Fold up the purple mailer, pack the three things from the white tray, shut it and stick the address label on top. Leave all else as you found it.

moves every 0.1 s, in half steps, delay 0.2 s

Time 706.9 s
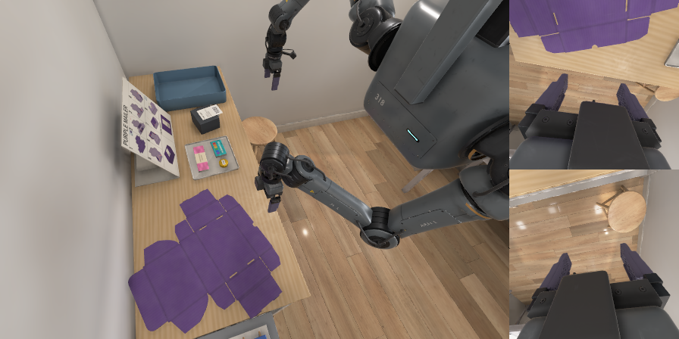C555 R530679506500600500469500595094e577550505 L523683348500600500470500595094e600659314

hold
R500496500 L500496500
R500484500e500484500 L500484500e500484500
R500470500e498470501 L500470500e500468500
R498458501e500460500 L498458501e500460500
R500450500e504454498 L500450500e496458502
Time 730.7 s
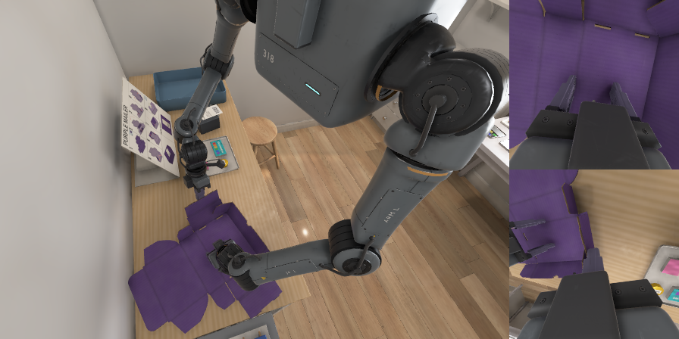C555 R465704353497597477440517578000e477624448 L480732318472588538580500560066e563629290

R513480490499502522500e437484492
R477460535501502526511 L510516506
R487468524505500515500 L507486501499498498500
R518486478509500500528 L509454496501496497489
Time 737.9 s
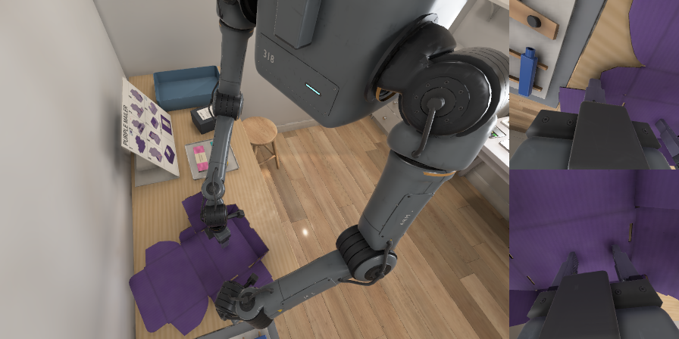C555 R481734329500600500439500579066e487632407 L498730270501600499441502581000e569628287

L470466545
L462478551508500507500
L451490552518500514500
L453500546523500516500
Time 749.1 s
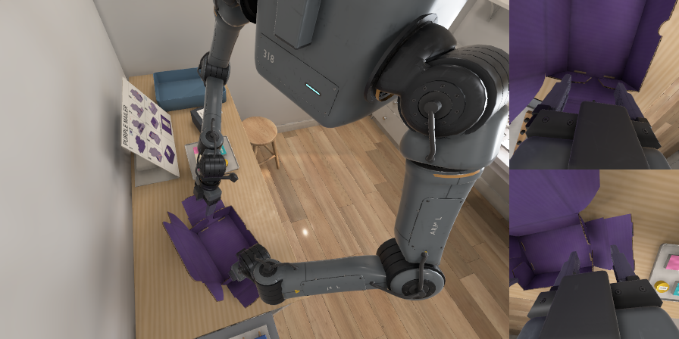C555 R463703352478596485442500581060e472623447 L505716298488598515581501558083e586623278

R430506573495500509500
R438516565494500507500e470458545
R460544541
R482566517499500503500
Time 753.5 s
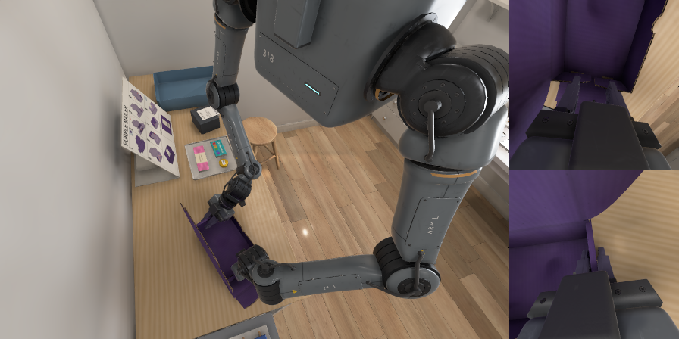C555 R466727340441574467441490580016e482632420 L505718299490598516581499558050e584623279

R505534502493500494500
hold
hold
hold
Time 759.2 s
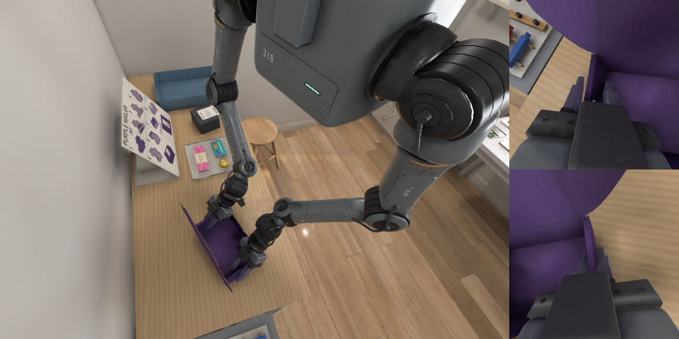C555 R466729340447576462442500581014e480631423 L498725295454573449443519580039e590631315

hold
R501510502 L505506496495498494500
L505508496497498495500
L505512496499498498492
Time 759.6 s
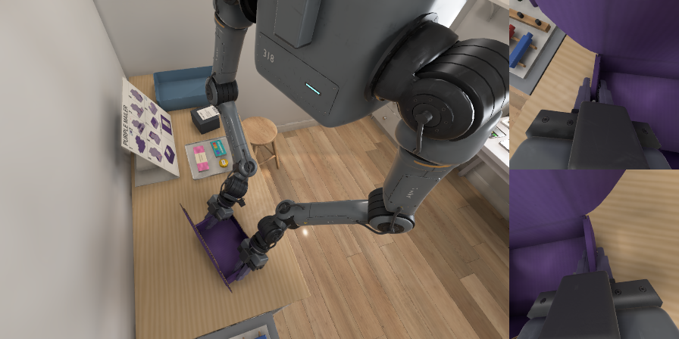C555 R467729340447576462441500581014e480631424 L499725293453573451443517580017e592630314

L503518496502498499500
L504528498503498501500
L504536498504498503500
L504542498505500502500
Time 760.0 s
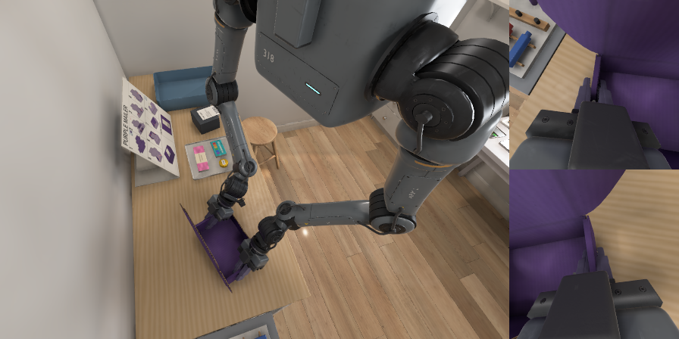C555 R467729340447576462441500581014e480631424 L499725293452574453443514581017e593630313

L503542501509500505504
R501510502497500504516 L504534503515500508500
L505530502510500506504
R500508500 L506526499503500501516
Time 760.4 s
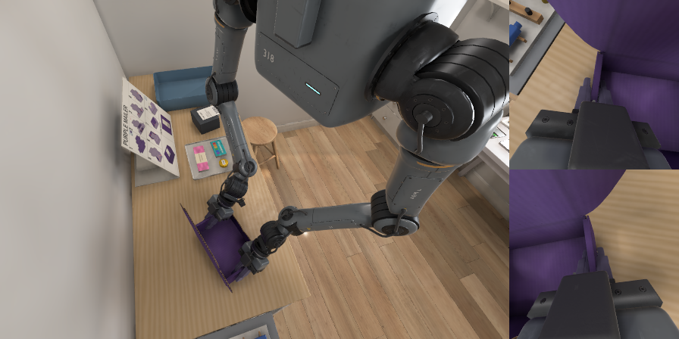C555 R467729340447576462441500581014e480631424 L499728294446574459442503581015e595630311

L504516498
L504510498
L504508498
hold
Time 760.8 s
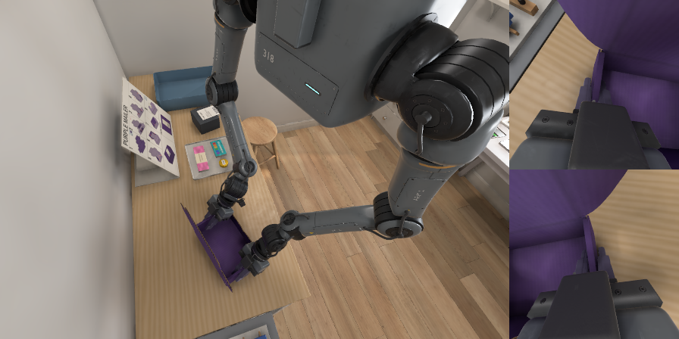C555 R467729340447576462441500581025e480631424 L499729294447575462442500581014e595630311

hold
L504508498497500504500
hold
hold
R517472512503500496503e483494521 L521470512504500494500e531490485
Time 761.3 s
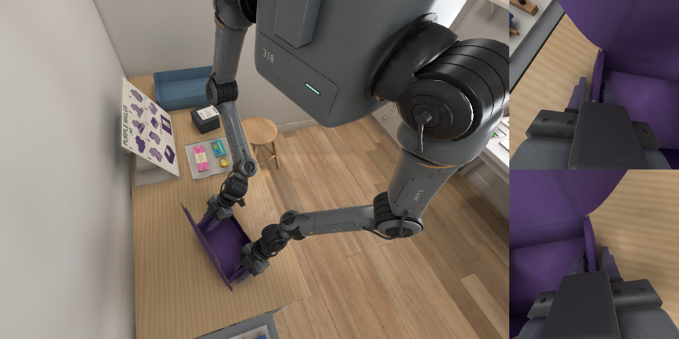C555 R467729340447576462441500581030e480631424 L499729294447575462442500581030e595630311

R534434526511500486505e467486551 L538434524510500484505
R542412529513502481500e467480557 L540416530514500482500
R536414529513500481508e472480549 L536416525514502482500
R524434537515492484500 L529424515511512486500
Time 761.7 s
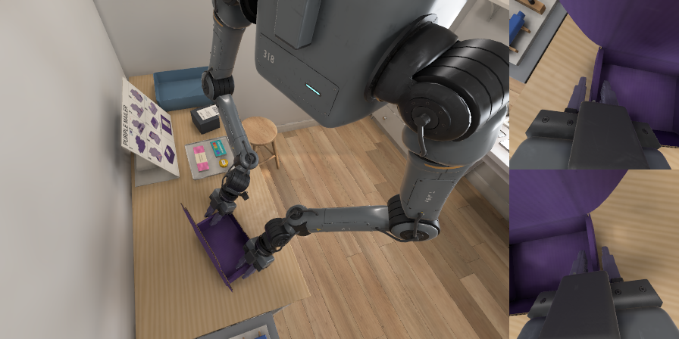C555 R472720343453582467441500581030e476630429 L504720297453582466442500581030e602627308

R507460548515484489504 L520440504506522490500
R491482560512476492500 L511456495504530494500
R479494568513470494503 L504466489502534499500
R476498571514468496500 L503472488501536502500
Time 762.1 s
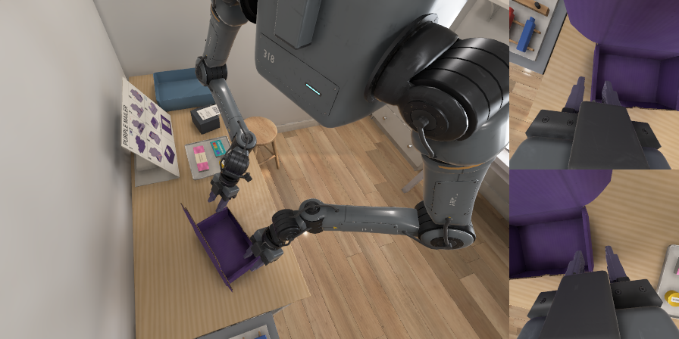C555 R475707355466590473433497574042e468622445 L510704300458588478454500589035e614619299

R476498571511468495504 L503474488501534502500
R475500574513468494500e461442558 L502472486501534502500
R475500574514468496503 L501474488500536500500
R473500570514466496500 L502474486500536500500
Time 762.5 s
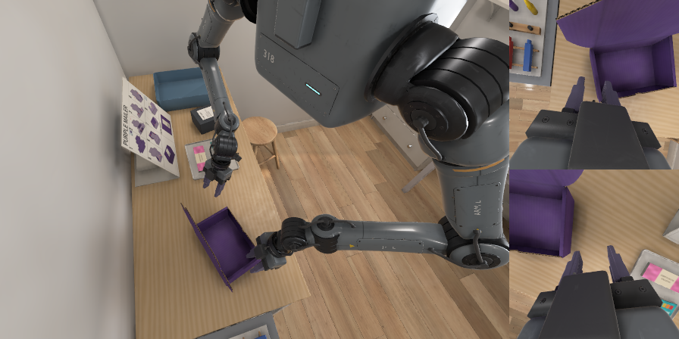C555 R470707371476594475416493555049e460610460 L511697297453588490479499598035e619613288

R476500571513466494504 L503474488501534502500
R474500572513468494500 L503474488501534502500
R474500572514468496503 L503474488500536500500
R476500571514468496500 L502474486500534500500
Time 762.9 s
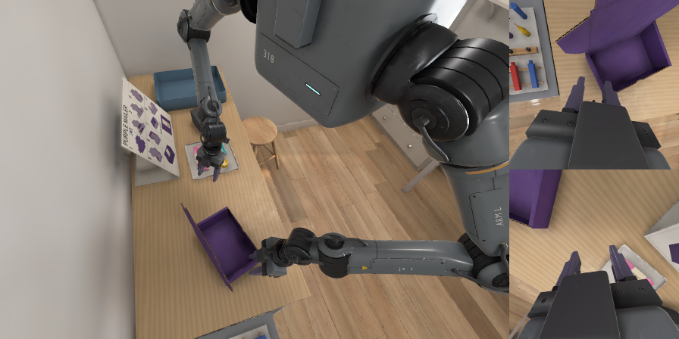C555 R465706385484596479406492534056e455601466 L512692294452587502503500600035e619608279

R476500571514468496504 L502474486502534499500
R474502572514468496500 L503474488503534501500
R474502572514468496503 L499476485501536502500
R477504573513468494500 L499480483500536500500
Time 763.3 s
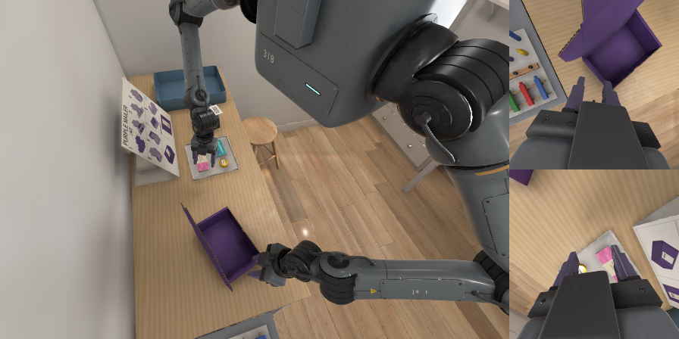C555 R459706401491599485401493509063e449590471 L512686291454587515529499596035e617602269

R474506572514468496504 L495482480500534500500
R476510571514468496500 L491488476500534500500
R479518568514470496500 L485494472500534500500
R483536548510478498500 L475502465501534502500
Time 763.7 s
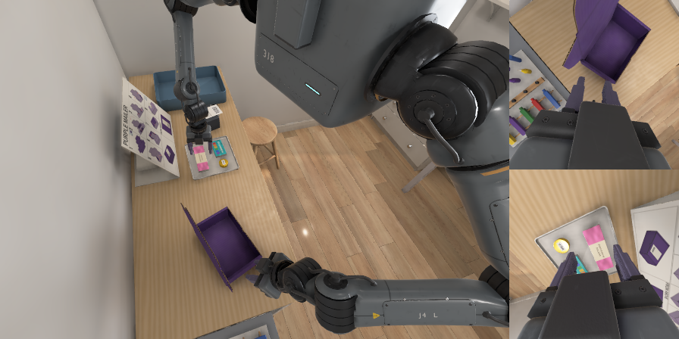C555 R454707417497600494401496483070e446582474 L512682287459587526553500585035e613598261

R492550526505488497500 L469512457501534502500
R499536507 L461522450500534500500
L457524452500532500500
R496500502 L471514472500520500500
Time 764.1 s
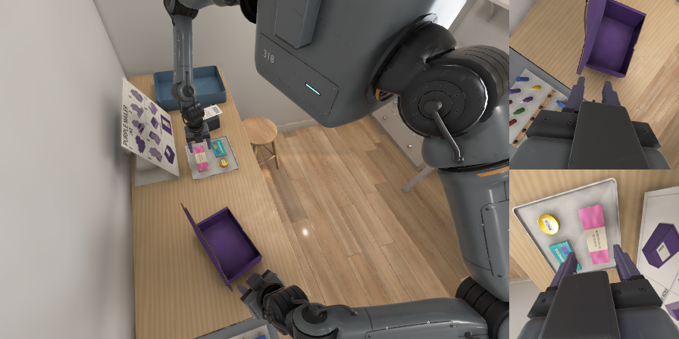C555 R451716426501600500405500469070e447585473 L505684277467587538576500565035e598602256

L491506491
hold
hold
hold
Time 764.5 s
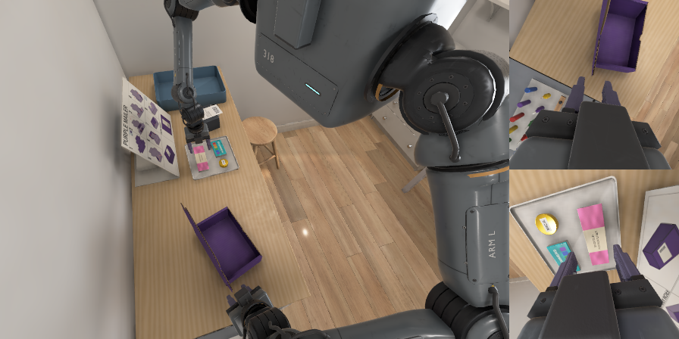C555 R451716426500600500405500469070e447585473 L501686274471586541581500558035e591604255

hold
R499500498
hold
R499500498
hold
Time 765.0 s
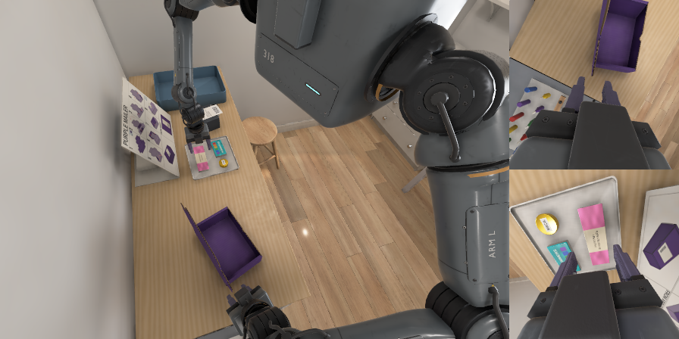C555 R451716426500600500405500469070e447585473 L501686274471587541581500559035e591604255

hold
R497538499
R496574500e510554469
R499572498
R497550499500500500472
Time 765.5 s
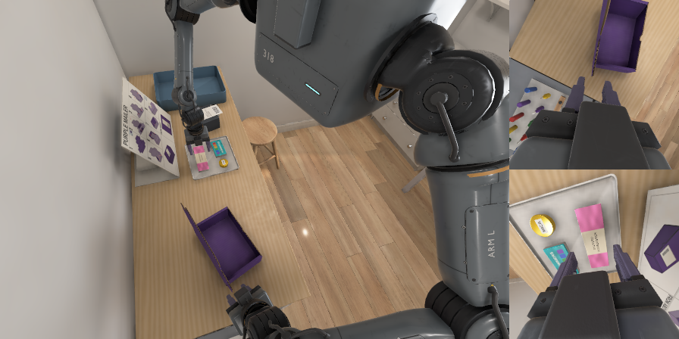C555 R450724426500600500405500470070e448591469 L501686274471587541581500559035e591604255

R499532503
R501520502 L500500500
hold
R500502500
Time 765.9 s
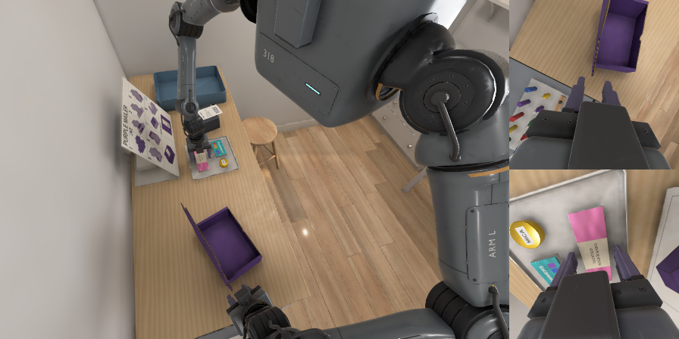C555 R450732426501600500405500469070e449596466 L501686274471587541581500559035e591603255

hold
hold
hold
hold
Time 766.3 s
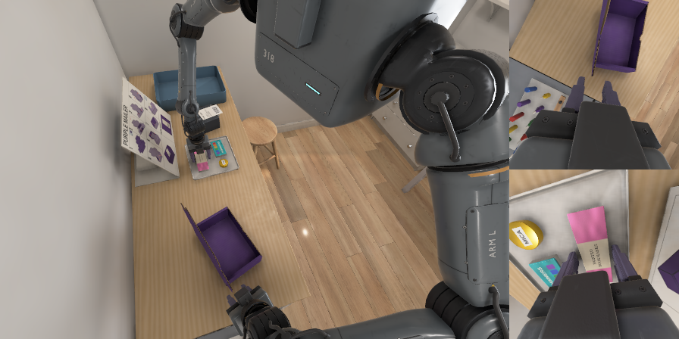C555 R450733426500600500405500470057e450597465 L501686274471587541581500559035e591603255

hold
R500456500
R501412497500500500490
R503402488500498500500
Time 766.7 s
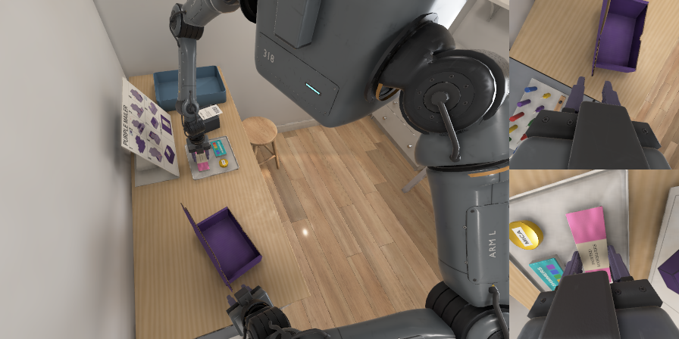C555 R450732425501600500405500470049e450597465 L501686274471587541581500559035e591603255

R513414467500496500500
R524438438500494500500
R532464418500492500500
R537484405500492500500
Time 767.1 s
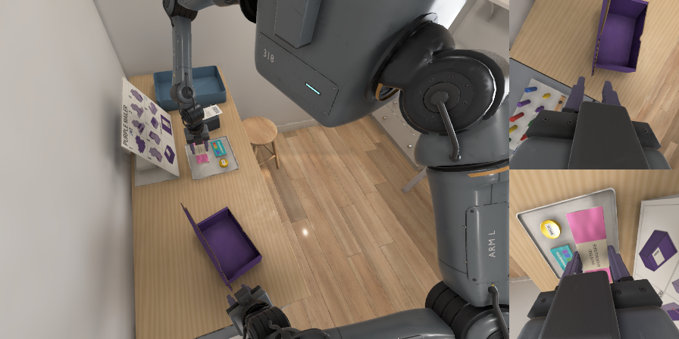C555 R453710418500600500406500467049e445585471 L501686274471587541581500559035e591603255

R538494402500492500500
R538498402500492500500
R538500402500492500500e502564435
R538502402500490500500
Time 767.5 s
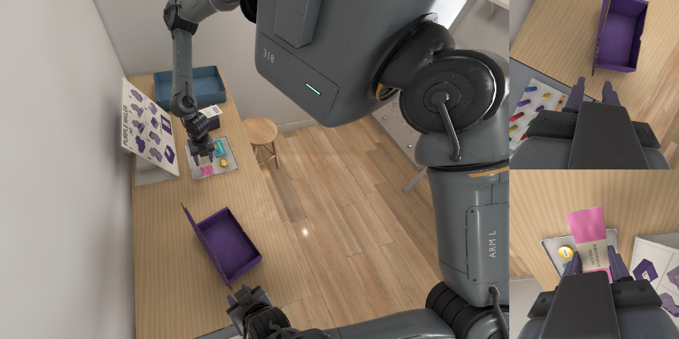C555 R461708397500600500408500461049e446597462 L501686274471587541581500559035e591603255

R536500403500490500500
R539500404502492499500
R537500405500492500500
R536500403500492500500
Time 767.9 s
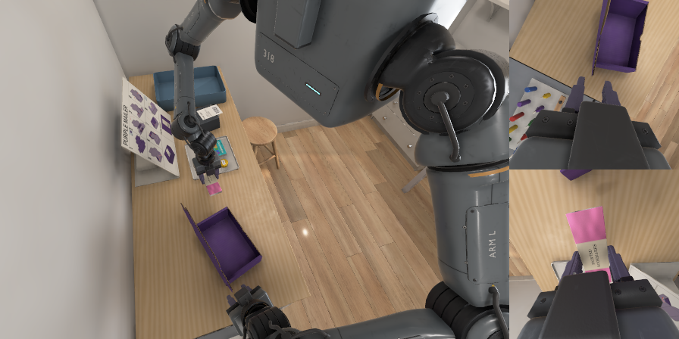C555 R469708376500600500411500455049e448611445 L501686274471587541581500559035e591603255

R537498405500492500500
R539498404500492500500
R539500404500490500500
R537500405500490500500e524520400
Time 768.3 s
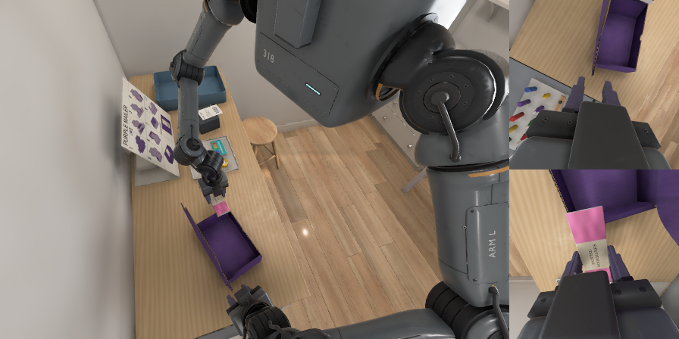C555 R477708357500600500413500450049e452619431 L501686274471587541581500559035e591603255

R537500405500492500500
R535502406500492500500
R534508413500492500500
R522532439
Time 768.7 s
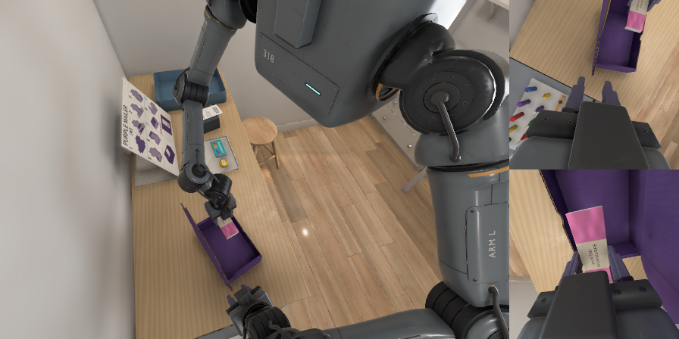C555 R486709334500600500418500443049e460624404 L501686274471587541581500559035e591603255

R509560467500498500500
R498584487
R495592494
R495572498
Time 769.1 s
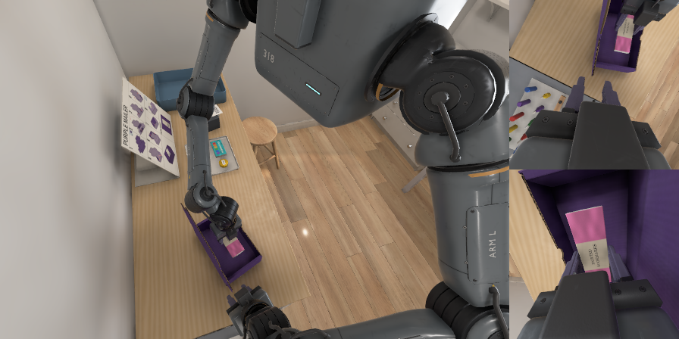C555 R489718324500600501419501441049e464624394 L501686274471587541581500559035e591603255

R496544500497500499515
R497524504
R499512503498500501500
hold
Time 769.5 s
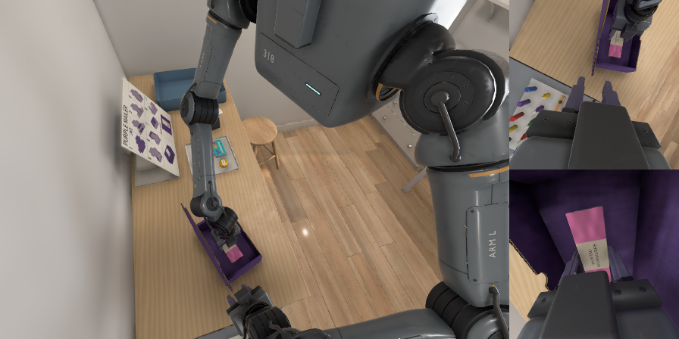C555 R488732324501600501419501441049e467624388 L501686274471587541581500559035e591603255

hold
hold
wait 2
R505456506
R506412513
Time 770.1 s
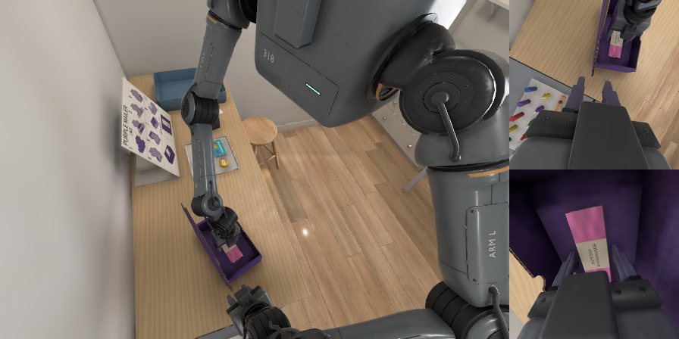C555 R488733324500600500419500441064e467624388 L501686274471587541581500559035e591603255

R503400521e472500544
R502410528
R497434550502502499500
R488464577502504499503
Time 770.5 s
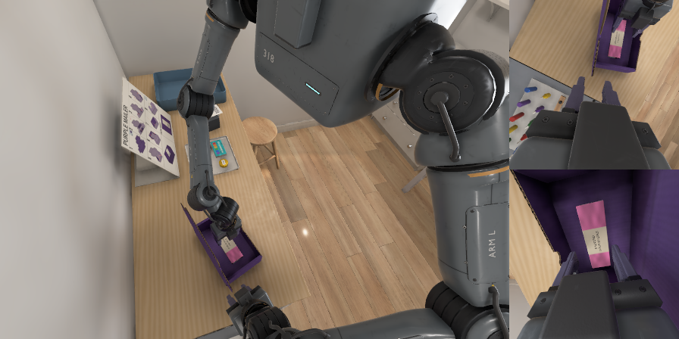C555 R489715327500600499419499441064e462624399 L501686274471587541581500559035e591603255

R483486596502504499500
R482496602500506500500
R482498603500506500500
R483498605502506499500
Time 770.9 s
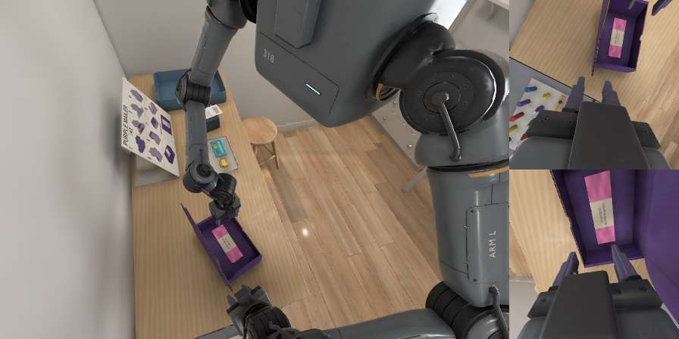C555 R487708344500600499417500444067e458624417 L501686274471587541581500559035e591603255

R482498603
R482498603500504500503
R482500603500506500500
R482500603500506500500
